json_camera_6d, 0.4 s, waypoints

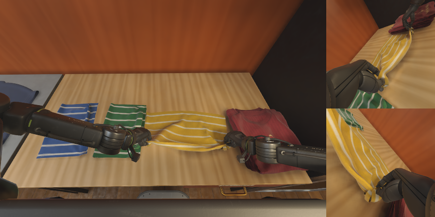R 308 169 647, 1 58 81, -30 -78 56, 0, tips 14 40 102, 19 48 106, 3 45 104, -11 41 103, -23 43 92. L -72 152 579, 9 66 74, -57 65 -51, 0, tips 15 -44 101, 18 -48 106, 4 -32 102, -11 -39 102, -23 -39 91. Base. Head 0 54. Camera 1478, 0 -58 -81
{"right": {"position": [0.308, 0.169, 0.647], "rotation": [-0.954, 0.247, -0.169, -0.300, -0.776, 0.555], "gripper": 0.000, "thumb": [0.014, 0.040, 0.102], "index": [0.019, 0.048, 0.106], "middle": [0.003, 0.045, 0.104], "ring": [-0.011, 0.041, 0.103], "little": [-0.023, 0.043, 0.092]}, "left": {"position": [-0.072, 0.152, 0.579], "rotation": [0.820, 0.375, -0.431, -0.565, 0.646, -0.513], "gripper": 0.000, "thumb": [0.015, -0.044, 0.101], "index": [0.018, -0.048, 0.106], "middle": [0.004, -0.032, 0.102], "ring": [-0.011, -0.039, 0.102], "little": [-0.023, -0.039, 0.091]}, "base": [0.000, 0.000, 0.000], "head": [-0.001, 0.950]}

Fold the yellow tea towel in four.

{"right": {"position": [0.308, 0.169, 0.647], "rotation": [-0.954, 0.247, -0.169, -0.299, -0.776, 0.555], "gripper": 0.015, "thumb": [0.013, 0.024, 0.105], "index": [0.018, 0.051, 0.106], "middle": [0.004, 0.052, 0.105], "ring": [-0.011, 0.052, 0.102], "little": [-0.023, 0.053, 0.092]}, "left": {"position": [-0.072, 0.152, 0.580], "rotation": [0.820, 0.375, -0.431, -0.565, 0.646, -0.513], "gripper": 0.000, "thumb": [0.019, -0.072, 0.078], "index": [0.016, -0.022, 0.092], "middle": [0.005, -0.027, 0.098], "ring": [-0.011, -0.038, 0.102], "little": [-0.023, -0.040, 0.091]}, "base": [0.000, 0.000, 0.000], "head": [-0.002, 0.949]}
